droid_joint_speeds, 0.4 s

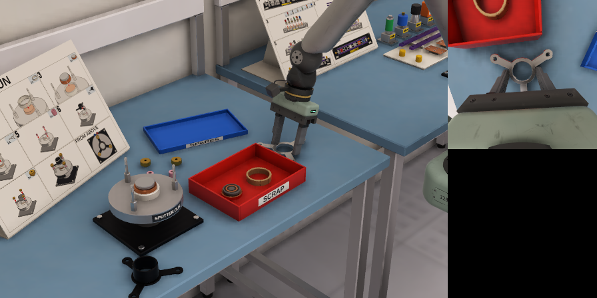R joints 71 25 6 121 25 30 -87, 274 -389 881, 27 0 -96, 0 -100 0, 59. Torso joints 494. Base. Camera 1445 669 1810, -58 -63 -51, -73 68 -2

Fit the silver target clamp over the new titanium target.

[-0.19, -0.29, -0.10, -0.16, -0.17, 0.39, 0.40, 0.56, 0.000, 0.000, 0.000, 0.000]
